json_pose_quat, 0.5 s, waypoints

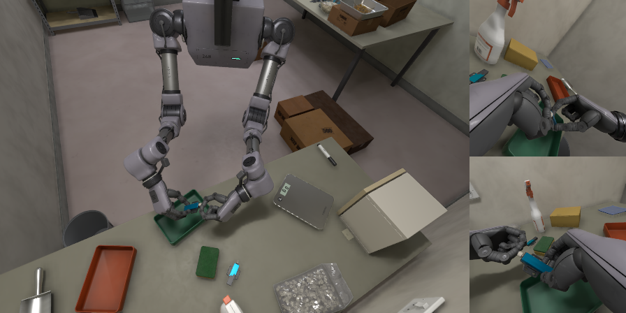R 651 -91 114, -4 72 -70, 100 2 -4, 12, tips 11 31 124, 22 59 124, 5 58 125, -12 43 55, -28 40 50. L 657 -43 145, -16 -94 -31, -98 12 15, 0, tips 16 -41 106, 21 -49 108, 5 -45 63, -12 -43 56, -28 -40 51. Base. Camera 949 31 871, -57 4 -82, -2 100 7
{"right": {"position": [0.651, -0.091, 0.114], "rotation": [0.291, -0.649, -0.653, -0.259], "gripper": 0.012, "thumb": [0.011, 0.031, 0.124], "index": [0.022, 0.059, 0.124], "middle": [0.005, 0.058, 0.125], "ring": [-0.012, 0.043, 0.055], "little": [-0.028, 0.040, 0.050]}, "left": {"position": [0.657, -0.043, 0.145], "rotation": [0.479, 0.568, -0.576, 0.341], "gripper": 0.000, "thumb": [0.016, -0.041, 0.106], "index": [0.021, -0.049, 0.108], "middle": [0.005, -0.045, 0.063], "ring": [-0.012, -0.043, 0.056], "little": [-0.028, -0.040, 0.051]}, "base": [0.000, 0.000, 0.000]}

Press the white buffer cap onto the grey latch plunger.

{"right": {"position": [0.651, -0.084, 0.121], "rotation": [0.295, -0.644, -0.654, -0.266], "gripper": 0.000, "thumb": [0.020, 0.069, 0.105], "index": [0.020, 0.045, 0.118], "middle": [0.005, 0.039, 0.115], "little": [-0.027, 0.040, 0.051]}, "left": {"position": [0.653, -0.054, 0.137], "rotation": [0.484, 0.567, -0.574, 0.339], "thumb": [0.017, -0.047, 0.105], "index": [0.020, -0.044, 0.106], "ring": [-0.012, -0.042, 0.056], "little": [-0.027, -0.040, 0.051]}}
